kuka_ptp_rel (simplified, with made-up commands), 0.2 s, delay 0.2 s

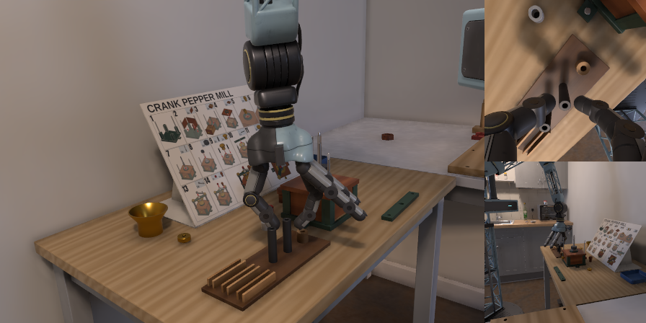R joints -68 53 -20 118 47 20 105, 407 403 894, -1 -6 -100, -10 -99 6, 24, tips 0 -25 175, 30 124 157, 0 22 178, -30 124 157. Torso joints 692. Base. Camera -302 478 1212, 96 0 -28, -2 -100 -6

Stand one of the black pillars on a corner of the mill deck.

GRIP(12.8)
SET_thumb({thumb_x 0.0, thumb_y 2.1, thumb_z 0.0})
SET_middle({middle_x 0.0, middle_y -2.2, middle_z 0.0})
